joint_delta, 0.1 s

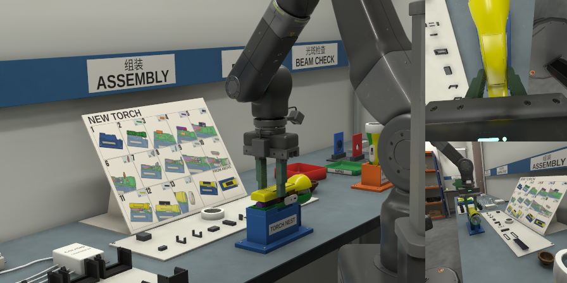R joints -44 36 101 0 43 -101, 409 246 913, 0 0 -100, -58 -82 0, 36. Torso joints 478. Base. Camera -919 222 1240, 98 11 -16, 10 -99 -4

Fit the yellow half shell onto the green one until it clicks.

R500509502500489500495
